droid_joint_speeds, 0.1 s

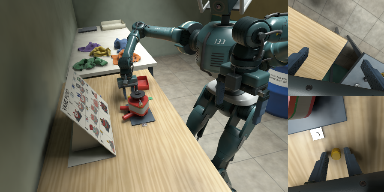R joints 105 59 -123 108 -89 69 -27, 427 -299 22, 0 0 -100, 96 -29 0, 33. L joints -16 125 26 97 124 -92 21, 406 389 289, 0 0 -100, 0 100 0, 110. Torso joints 352. Base. Camera 850 689 624, -41 -77 -49, -86 50 -8

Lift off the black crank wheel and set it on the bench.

[0.30, -0.04, 0.25, 0.10, 0.29, 0.43, 0.08, 0.70, -0.01, 0.01, 0.00, -0.01, 0.00, 0.00, 0.00, 0.00, 0.000, 0.000, 0.000, 0.00]
